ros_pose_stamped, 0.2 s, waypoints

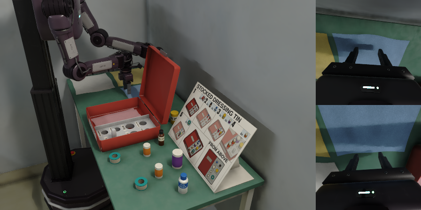R 351 56 45, 0 0 -100, 30 -95 0, 60. L 548 113 39, 0 0 -100, 29 -96 0, 60. Base. Camera 335 -1537 868, 11 85 -51, 99 -13 0
right_pose: {position: {x: 0.3508, y: 0.0558, z: 0.0447}, orientation: {x: 0.988, y: 0.152, z: -0.001, w: 0.002}}
right_gripper: {position: 0.0600}
left_pose: {position: {x: 0.5476, y: 0.1132, z: 0.0386}, orientation: {x: -0.989, y: -0.146, z: 0.000, w: 0.002}}
left_gripper: {position: 0.0599}
base: {forward: 0.0000, left: 0.0000, turn_left: 0.000}

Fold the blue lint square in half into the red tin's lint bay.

right_pose: {position: {x: 0.3595, y: 0.0551, z: 0.0383}, orientation: {x: 0.989, y: 0.147, z: -0.002, w: 0.002}}
left_pose: {position: {x: 0.5556, y: 0.1114, z: 0.0346}, orientation: {x: -0.990, y: -0.142, z: 0.000, w: 0.002}}
